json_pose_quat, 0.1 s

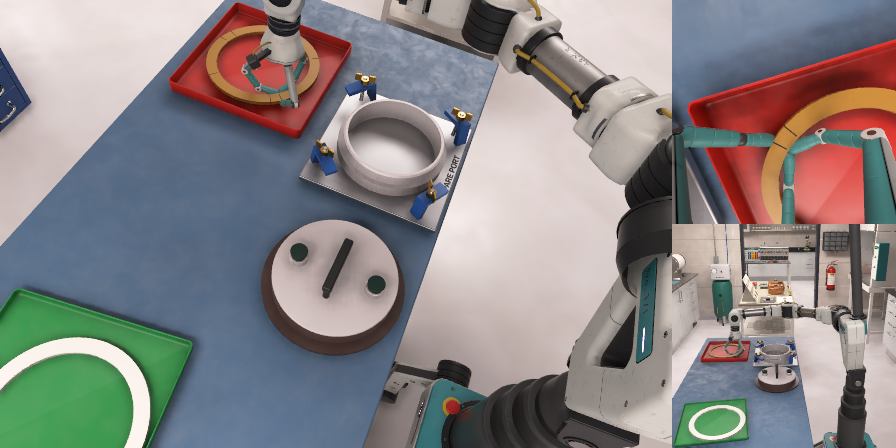R 705 -383 -15, 2 2 -100, 69 -72 0, 15, tips 0 -19 164, 5 10 163, -6 11 163. Base. Camera 374 324 794, 11 -51 -85, -92 -38 10
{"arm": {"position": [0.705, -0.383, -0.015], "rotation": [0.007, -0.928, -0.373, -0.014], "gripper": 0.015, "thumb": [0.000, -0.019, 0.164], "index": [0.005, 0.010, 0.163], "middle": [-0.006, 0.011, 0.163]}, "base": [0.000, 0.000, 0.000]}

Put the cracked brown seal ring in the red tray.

{"arm": {"position": [0.705, -0.383, -0.016], "rotation": [0.005, -0.928, -0.372, -0.015], "gripper": 0.001, "thumb": [0.000, 0.000, 0.155], "index": [-0.006, -0.001, 0.154], "middle": [0.005, 0.000, 0.154]}}
